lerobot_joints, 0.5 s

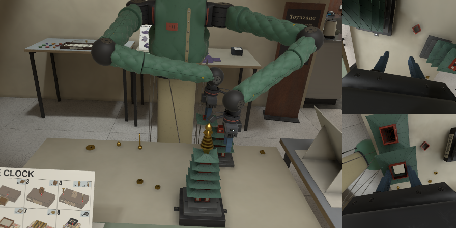R joints 80 12 -104 109 79 -82 8, 550 154 267, -6 -7 -100, 100 3 -6, 43. L joints 86 43 -110 98 83 -68 -35, 780 220 242, -1 -1 -100, -100 3 1, 52. Torso joints 841. Base. Camera 1816 -13 889, -90 -1 -44, -2 100 3
{"right_j1.pos": 80.3, "right_j2.pos": 12.0, "right_j3.pos": -104.0, "right_j4.pos": 109.3, "right_j5.pos": 78.6, "right_j6.pos": -81.6, "right_j7.pos": 7.8, "right_grip.pos": 39, "left_j1.pos": 85.9, "left_j2.pos": 43.2, "left_j3.pos": -109.7, "left_j4.pos": 98.4, "left_j5.pos": 83.4, "left_j6.pos": -67.8, "left_j7.pos": -34.9, "left_grip.pos": 47, "t1.pos": 841.4, "forward.pos": 0.0, "left.pos": 0.0, "turn_left.pos": 0.0}

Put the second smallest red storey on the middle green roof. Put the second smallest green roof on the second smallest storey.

{"right_j1.pos": 79.0, "right_j2.pos": 3.3, "right_j3.pos": -102.6, "right_j4.pos": 102.2, "right_j5.pos": 80.4, "right_j6.pos": -82.8, "right_j7.pos": 12.4, "right_grip.pos": 28, "left_j1.pos": 85.9, "left_j2.pos": 42.6, "left_j3.pos": -109.9, "left_j4.pos": 98.1, "left_j5.pos": 82.9, "left_j6.pos": -68.1, "left_j7.pos": -34.4, "left_grip.pos": 47, "t1.pos": 841.5, "forward.pos": 0.0, "left.pos": 0.1, "turn_left.pos": 0.0}
